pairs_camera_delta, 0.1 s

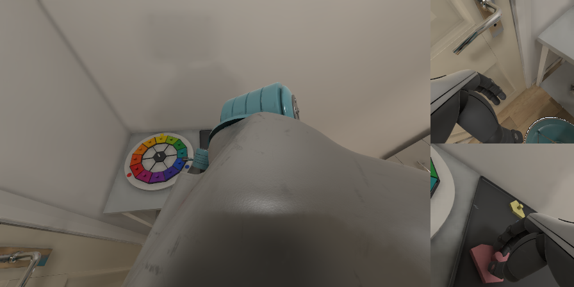R -20 96 743, 0 62 78, 37 -73 58, 19, tips 15 30 124, 24 64 125, 7 64 125. L -297 388 332, 44 41 80, 90 -24 -37, 60, tips 15 -9 124, 21 -84 125, 4 -84 125. Base. Head -73 52. Camera 673, 0 -62 -78

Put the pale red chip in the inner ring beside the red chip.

R: position x=+0 y=+1 z=+1 rotation rx=+0.0 ry=-0.1 rz=+0.0 grip=-8 thumb thumb_x=+0 thumb_y=+3 thumb_z=+0 index index_x=+0 index_y=-5 index_z=+0 middle middle_x=+0 middle_y=-6 middle_z=+0 | L: grip=+1 thumb thumb_x=+0 thumb_y=+0 thumb_z=+0 index index_x=+0 index_y=+0 index_z=+0 middle middle_x=+0 middle_y=+0 middle_z=+0 | base forward=+0 left=+0 turn_left=+0.0
